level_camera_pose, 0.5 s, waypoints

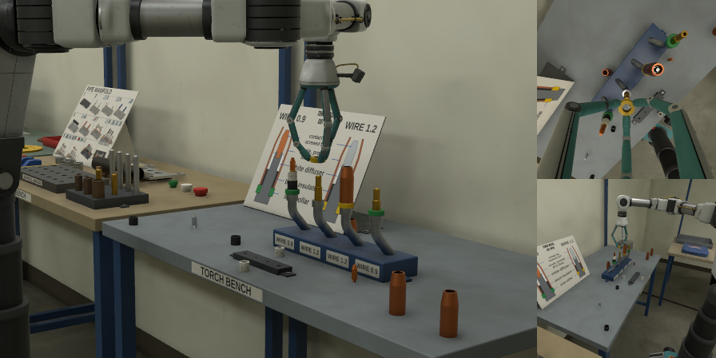R 106 263 1842, 0 100 0, -70 0 -71, 26, tips 0 -19 198, 17 10 199, -17 10 199. Base. Camera 482, 0 17 99, 100 -1 0
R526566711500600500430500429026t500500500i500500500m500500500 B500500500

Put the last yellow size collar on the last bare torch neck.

R527569710500600500429500429011t500513496i480488492m520489492
